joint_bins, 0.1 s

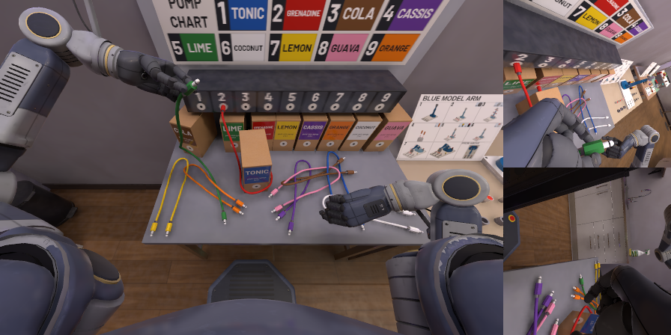R joints 104 40 -75 123 103 -109 -112, 288 -221 982, 50 34 -80, -57 82 0, 26, tips 15 18 125, 15 75 126, 7 44 74, -10 40 66, -22 39 60. L joints 57 88 -65 80 143 -84 49, 443 133 1243, -59 -79 -15, -74 47 48, 5, tips 16 -32 124, 16 -59 126, 6 -46 62, -10 -43 55, -22 -43 50. Torso joints 590. Base. Head 0 55. Camera 104 0 1441, 57 0 -82, 0 -100 0

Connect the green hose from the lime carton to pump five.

128 128 129 128 129 128 128 69 128 128 128 128 128 128 128 128 128 128 128 128 128 128 128 119 125 143 121 129 124 142 0 129 125 127 129 131 126 128 128 128 128 128 128 128 128 128 127 128 128 128 128 128
